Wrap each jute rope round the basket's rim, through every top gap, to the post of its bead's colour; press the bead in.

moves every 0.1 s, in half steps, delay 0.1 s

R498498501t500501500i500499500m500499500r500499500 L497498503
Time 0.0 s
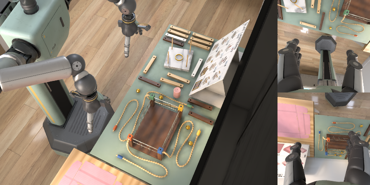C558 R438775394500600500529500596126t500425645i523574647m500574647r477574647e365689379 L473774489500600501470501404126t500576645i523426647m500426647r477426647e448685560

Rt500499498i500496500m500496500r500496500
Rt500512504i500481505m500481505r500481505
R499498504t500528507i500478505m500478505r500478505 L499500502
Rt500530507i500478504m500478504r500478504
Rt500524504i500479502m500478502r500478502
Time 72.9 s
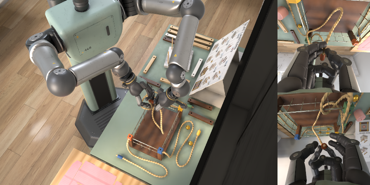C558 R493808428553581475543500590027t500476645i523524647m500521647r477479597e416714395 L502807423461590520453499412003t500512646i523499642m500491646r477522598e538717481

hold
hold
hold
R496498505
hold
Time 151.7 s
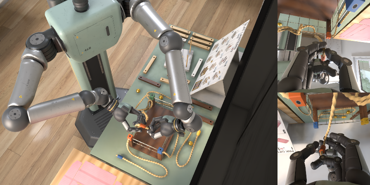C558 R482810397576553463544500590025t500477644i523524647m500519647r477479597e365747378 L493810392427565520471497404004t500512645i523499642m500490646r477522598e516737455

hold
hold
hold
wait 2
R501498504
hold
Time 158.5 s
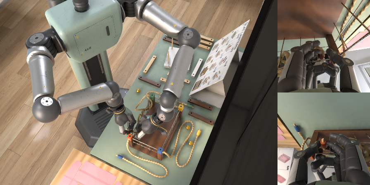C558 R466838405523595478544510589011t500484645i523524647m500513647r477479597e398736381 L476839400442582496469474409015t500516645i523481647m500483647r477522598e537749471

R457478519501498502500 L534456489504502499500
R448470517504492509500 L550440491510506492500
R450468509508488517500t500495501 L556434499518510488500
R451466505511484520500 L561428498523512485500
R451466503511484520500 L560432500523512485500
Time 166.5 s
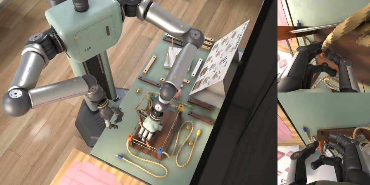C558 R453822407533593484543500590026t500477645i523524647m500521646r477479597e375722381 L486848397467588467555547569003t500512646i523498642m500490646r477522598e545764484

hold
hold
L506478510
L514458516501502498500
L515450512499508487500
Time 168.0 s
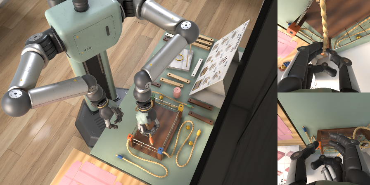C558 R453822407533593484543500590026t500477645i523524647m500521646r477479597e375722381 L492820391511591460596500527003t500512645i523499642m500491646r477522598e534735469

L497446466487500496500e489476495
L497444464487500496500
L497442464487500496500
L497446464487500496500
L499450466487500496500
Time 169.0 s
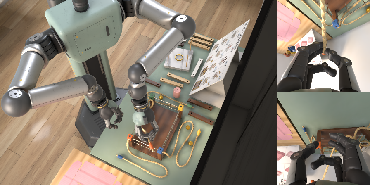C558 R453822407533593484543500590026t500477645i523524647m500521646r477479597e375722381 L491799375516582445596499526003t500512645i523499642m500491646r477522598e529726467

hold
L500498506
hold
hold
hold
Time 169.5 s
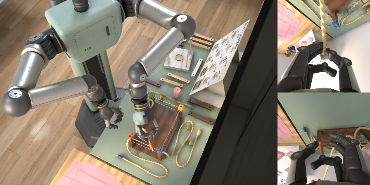C558 R453822407533593484543500590026t500477645i523524647m500521646r477479597e375722381 L491799376516582445596499527003t500512645i523499642m500491646r477522598e530726467

L505506512500536500500
L511516522502572501500
L517518528502586501500e569526573
L516518525502588499500
L513518522502590499500
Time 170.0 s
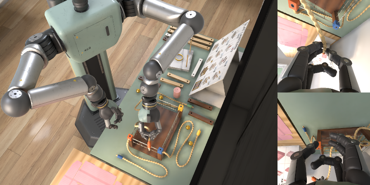C558 R453822407533593484543500590026t500477645i523524647m500521646r477479597e375722381 L492802379492583445599499485003t500512645i523499642m500491646r477522598e541730478

L509522521502590499500
L507520519502588499500
L509522519501588498500e476488468
L509524521501588498500
L507526521501586496500
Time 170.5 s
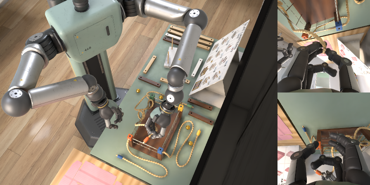C558 R453822407533593484543500590026t500477645i523524647m500521646r477479597e375722381 L494808385456585470556499417003t500512645i523499642m500491646r477522598e543731480

L503526519501588496500
L503524519501588496500
L502526521499588496500
L503522519499580498500
L503512513501550498500
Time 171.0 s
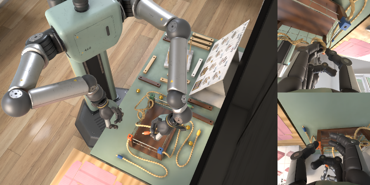C558 R453822407533593484543500590026t500477645i523524647m500521646r477479597e375722381 L496816391451586511478500403003t500512645i523499642m500491646r477522598e521726461

L500502508501520498500
hold
hold
hold
hold
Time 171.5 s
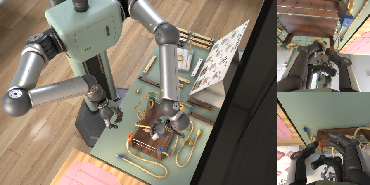C558 R453822407533593484543500590026t500477645i523524647m500521646r477479597e375722381 L497817392455587522456500410003t500512645i523499642m500491646r477522598e512726455

hold
L498500501
hold
hold
hold
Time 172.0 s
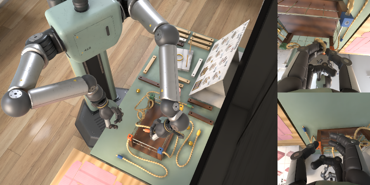C558 R453822407533593484543500590026t500477645i523524647m500521646r477479597e375722381 L496818392455587522457500410003t500512645i523499642m500491646r477522598e512726455

Li500486505
Li500486503
Li500486503
Li500487501
Li500486501
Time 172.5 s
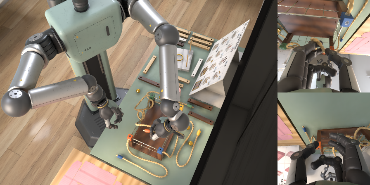C558 R453822407533593484543500590026t500477645i523524647m500521646r477479597e375722381 L496818392455587522457500410003t500512645i523487645m500491646r477522598e512726455

Li500486501
Li500488500
hold
hold
hold
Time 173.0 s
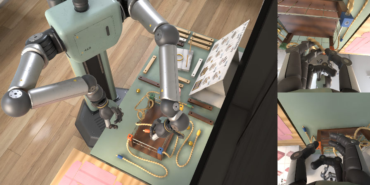C558 R453822407533593484543500590026t500477645i523524647m500521646r477479597e375722381 L496818392455587522457500410003t500512645i523470646m500491646r477522598e512726455

hold
hold
L501498504
hold
L501496504
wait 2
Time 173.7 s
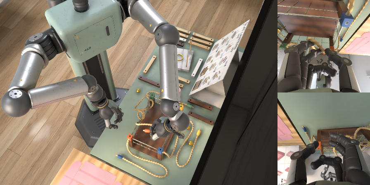C558 R453822407533593484543500590026t500477645i523524647m500521646r477479597e375722381 L497817392455587522457500410003t500512645i523468646m500491646r477522598e512726455

hold
Li500488500
Li500479500
Li500479500
Li500484500
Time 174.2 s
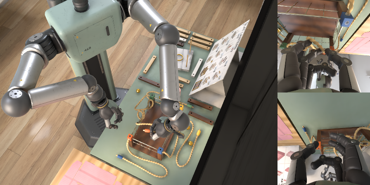C558 R453822407533593484543500590026t500477645i523524647m500521646r477479597e375722381 L497817392455587522457500410003t500512645i523455647m500491646r477522598e512726455

Li500491500
hold
hold
hold
hold
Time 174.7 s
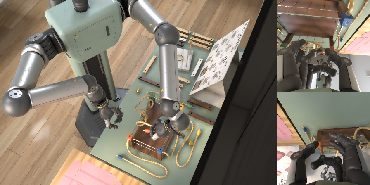C558 R453822407533593484543500590026t500477645i523524647m500521646r477479597e375722381 L496817392455587522457500410003t500512645i523443647m500491646r477522598e512726455

hold
hold
hold
R514522502496500505500 L488534505487502509500
R527548501493500511500 L477568508475504516500
R537558502490500514500 L479582509470504519500
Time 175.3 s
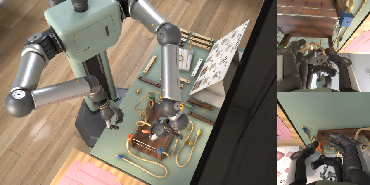C558 R455827407530594482543504590026t500477645i523524647m500521646r477479597e383725380 L493825392451586515455490411003t500512645i523443647m500491646r477522598e519730458

R535552501490502514500e594520511 L479574507470504517500
R518532503e556512509 L482544505481502509500
R501508502498500501500 L491512504
hold
R496498501
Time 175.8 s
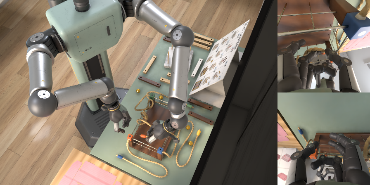C558 R460835407524594477543510590026t500477645i523524647m500521646r477479597e396727382 L490835393444583505455474414003t500512645i523443647m500491646r477522598e528737463

hold
hold
R503498503 L501500502
hold
L499500502
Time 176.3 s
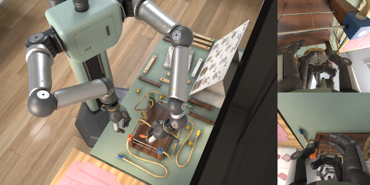C558 R460835407524594478543510590026t500477645i523524647m500521646r477479597e396727382 L491835393444583505455475414003t500512645i523443647m500491646r477522598e527737463

hold
hold
hold
R503502503500504500500 L480498511501502502500
R507506504498508499500 L461498520503504503500
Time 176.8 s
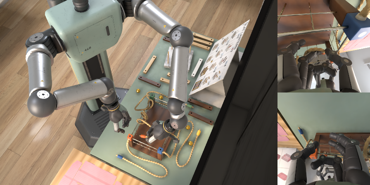C558 R460835407524594477544510589026t500477645i523524647m500521646r477479597e396727382 L490835393444583505455475414003t500512645i523443647m500491646r477522598e527737463

R509506505496510499500 L454504525503504503500
R510504503496512499500 L454508525503502505500
R516504500498510499500 L458512526502500507500
R522506496498506499500 L462512525502500507500
R525512492 L476508518
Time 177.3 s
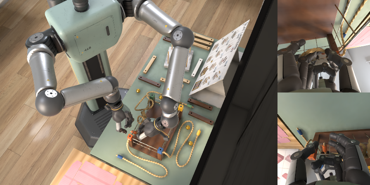C558 R464837407522594474551512585026t500477645i523524647m500521646r477479597e403729384 L478838399441580508454475415003t500512645i523443647m500491646r477522598e528739464

R522516489 L489502511
R512510493
L497498503
hold
hold
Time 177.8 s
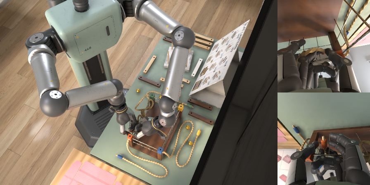C558 R468840405522594473552512585026t500477645i523524647m500521646r477479597e406731384 L476839401440579509454475415003t500512645i523443647m500491646r477522598e530740464

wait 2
R498498501 L498498501
hold
L498498501
L498498501
hold
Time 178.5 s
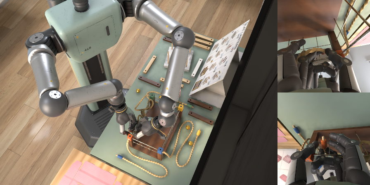C558 R467839405522594473552512585026t500477645i523524647m500521646r477479597e405731384 L476838401440579509454475415003t500512645i523443647m500491646r477522598e529740464

hold
Rt500507500m500495501
Rm500494500
Rm500493500
Rt500503500m500492499 L499498502
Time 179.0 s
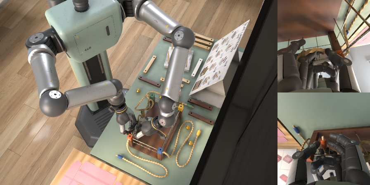C558 R468839405522594473552512585017t500482645i523524647m500517647r477479597e405731384 L476838401440579509454475415003t500512645i523443647m500491646r477522598e529740464

Rm500492498
Rm500491498
Rt500502499m500492497
Rt500504499
Rt500505498
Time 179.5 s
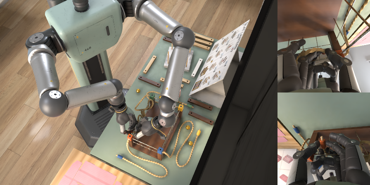C558 R468839405522594473552512585012t500482645i523524647m500512647r477479597e405731384 L476838401440579509454475415003t500512645i523443647m500491646r477522598e529740464

Rt500507498
Rt500508497
hold
Lt500504500i500509500m500493501
Li500521501
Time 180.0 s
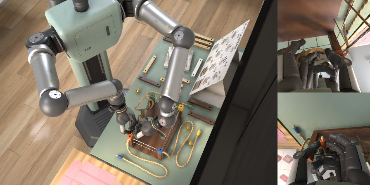C558 R468840405522594473552512585011t500484645i523524647m500513647r477479597e405731384 L476838401440579509454475415004t500512645i523443647m500491646r477522598e529740464

Li500521501
Li500519500m500497500
Li500517500
Li500516499
Li500512499
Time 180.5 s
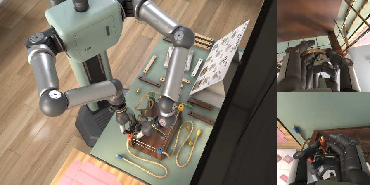C558 R467840405522594473552512585011t500484645i523524647m500513647r477479597e405731384 L476838401440579509454475415014t500516645i523473648m500484647r477522598e529740464

hold
hold
hold
L502480501
L507462498
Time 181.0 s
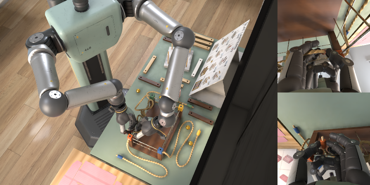C558 R468840405522594473552512585011t500484645i523524647m500513647r477479597e405731384 L476837401440579509454475415014t500516645i523479647m500484647r477522598e530739464

L511454497
R497498503 L514452495i500501500
L518444495
Rt500497501 L521444493
L512464495
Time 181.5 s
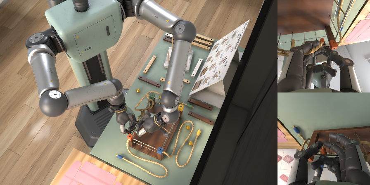C558 R467839405522594473552512585000t500489643i523524647m500507644r477479597e405731384 L480825399440579509455475415014t500516645i523480647m500484647r477522598e530733466

Rt500495502 L502486501
hold
hold
hold
R499498502t500495500m500504503
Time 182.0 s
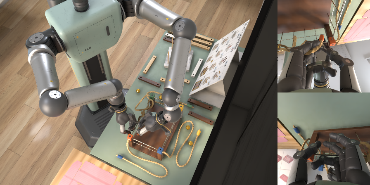C558 R467839405522594473552512585004t500484645i523524647m500506644r477479597e405731384 L481822398440579509455475415014t500516645i523480647m500484647r477522598e530730467

Rt500493500m500508502
Rm500507501
Rm500506500
Rm500507500
Rm500507501
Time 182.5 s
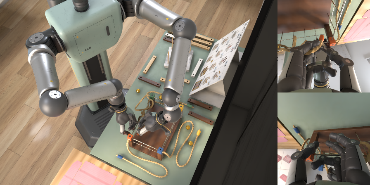C558 R467839405522594473552512585019t500477645i523524647m500514646r477479597e405731384 L481822398440579509454475415014t500516645i523480647m500484647r477522598e530730467

Rm500507501
hold
hold
R481470509501498496500 L523472492517498505500
R465440515501496490500 L548446482535498510500
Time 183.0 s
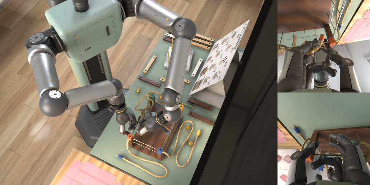C558 R467839405522594473552512585026t500477645i523524647m500521647r477479597e405731384 L481822399439579510455476414014t500516645i523480647m500484647r477522598e530730467

R467418507502490478500e403458484 L554432477539498511500
R484412498501482465500e368472480 L548432478537500510500e411524438
R521430493493484457500 L531450486525500507500
R552456492484492452500 L518474497515502504500
R577474492479496449500 L512490503
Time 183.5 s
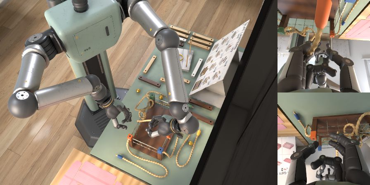C558 R468818405555579473544500590026t500477645i523524647m500521647r477479597e379727380 L493806393433567531457499410014t500516645i523480647m500484647r477522598e512733453

R581482491478498452500 L507496506502500501500
R548490490485502471500 L501498504
R513496497493502488500
R501498504
hold
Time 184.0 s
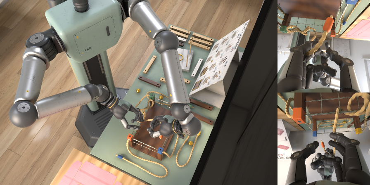C558 R479816403571562465544500590026t500477645i523524647m500521647r477479597e376738378 L494806393433567532457500410014t500516645i523480647m500484647r477522598e511733453

hold
hold
R503500503 L501500504
R503500505 L500498506
L500498506
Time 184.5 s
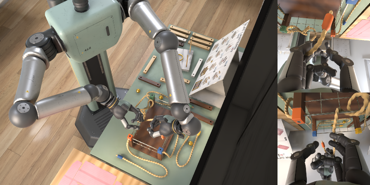C558 R479816403571561465544500590026t500477645i523524647m500521647r477479597e376738378 L494806393433567532457500410014t500516645i523480647m500484647r477522598e511733453

hold
hold
R495500505503500503500 L496500505499500498500
R468508510511498522500e511462505 L482510514494500486500
R436518514518498540500e512438509 L466518524487500473500
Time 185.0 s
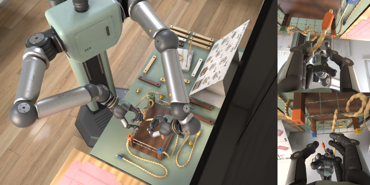C558 R478817404569564467543499590026t500477645i523524647m500521647r477479597e376738378 L494807393434568531457500410014t500516645i523480647m500484647r477522598e512733453

R423520514521500545500 L459522530484500467500
R430518512519502543500 L460526531484500467500
R459510505512502526500 L478540519488500474500
R485504502 L498558508491500481500
L508566502494500486500
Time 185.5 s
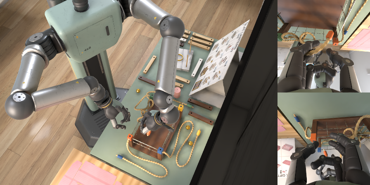C558 R462822406546586478543500590026t500477645i523524647m500521647r477479597e377727380 L486816399455586522457500410014t500516645i523480647m500484647r477522598e517721460

R502500501499500502500 L508568502494500486500
R501498502 L505566504492500485500
L505560505493500488500
L505534504496500493500
L501512502
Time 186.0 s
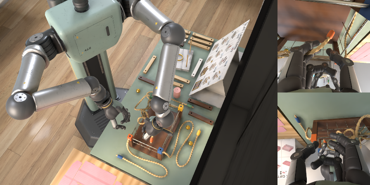C558 R462822406545587478543500590026t500477645i523524647m500521647r477479597e378726380 L488834399465592517457500410014t500516645i523480647m500484647r477522598e518728458

R499498502
hold
hold
hold
hold
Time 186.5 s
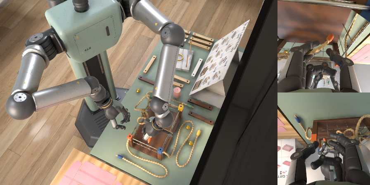C558 R462822406545587478543500590026t500477645i523524647m500521647r477479597e378726380 L488834399466593517457500410014t500516645i523480647m500484647r477522598e518728458

R499496502 L499498502
hold
hold
hold
hold
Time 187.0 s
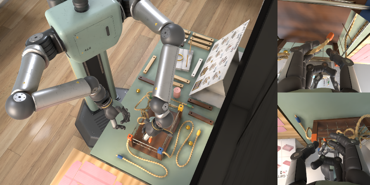C558 R462821406545587478543500590026t500477645i523524647m500521647r477479597e378726380 L488834399466593517457500410014t500516645i523480647m500484647r477522598e518728458

hold
L500512506
L502526509e509526498
L503532511e511534499
L505530512e507532498
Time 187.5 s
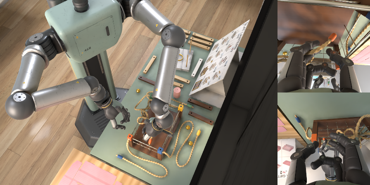C558 R462821406545587478543500590026t500477645i523524647m500521647r477479597e378726380 L488838400466593516457500410014t500516645i523480647m500484647r477522598e518731458

L504518507
hold
hold
hold
Li500496500
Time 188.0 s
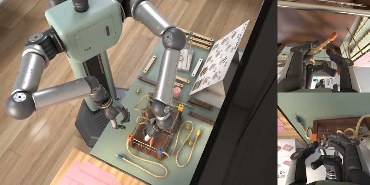C558 R462822406545587478543500590026t500477645i523524647m500521647r477479597e378726380 L489841401466593517457500410014t500516645i523480647m500484647r477522598e520735458

Li500485501
Li500479503
Li500479502
Li500480500
Li500483498
